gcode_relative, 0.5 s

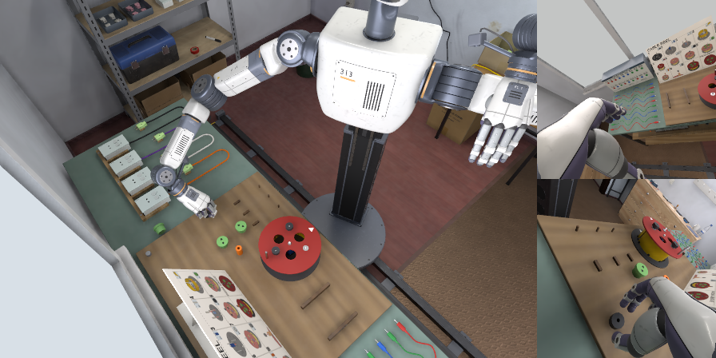R 449 -425 49, 0 -1 -100, -9 100 -1, 38, tips 15 20 125, 24 73 125, 6 74 125, -10 41 66, -22 39 59. L 250 300 569, 0 0 -100, -100 0 0, 96, tips 15 12 123, 21 -106 124, 4 -106 125, -13 -107 122, -28 -104 102. Base. Camera 908 164 1177, -49 -32 -81, -46 89 -7

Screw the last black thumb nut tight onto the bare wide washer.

T1 G91 G1 X0.1 Y2.1 Z-20.5 A0.1 B0.0 C0.5 S22.9
T1 M100 (thumb) 0.0 9.2 0.0
T1 M100 (index) 0.0 -8.3 0.0
T1 M100 (middle) 0.0 -6.8 0.1
